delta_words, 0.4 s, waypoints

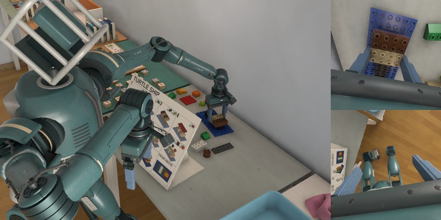R -61 684 716, 0 100 0, -30 0 -95, 110. L 246 990 1381, 1 100 0, -92 0 -39, 63. Base. Camera 1795, 1 57 82, 100 -1 0

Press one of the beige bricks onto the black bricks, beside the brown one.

R right 2 away 1 tipaway 0 L up 1 tipaway 0 open 15 B500500500
